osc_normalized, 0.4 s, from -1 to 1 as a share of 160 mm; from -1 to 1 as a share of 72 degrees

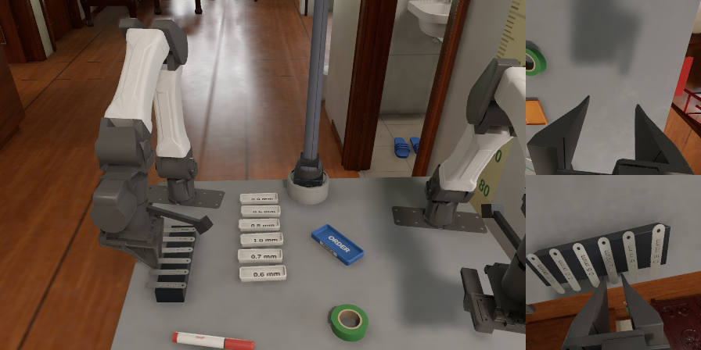R 305 -273 835, 2 -14 -99, 99 14 0, 26. L 398 296 909, -2 -2 -100, 4 100 -2, 75. Camera 864 18 1431, -82 -12 -56, -15 99 0

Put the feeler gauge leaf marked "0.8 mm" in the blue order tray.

[-0.002, 0.000, -0.007, 0.000, 0.000, 0.000, 0.66, 0.000, 0.000, 0.000, 0.000, 0.000, 0.000, -1.00]
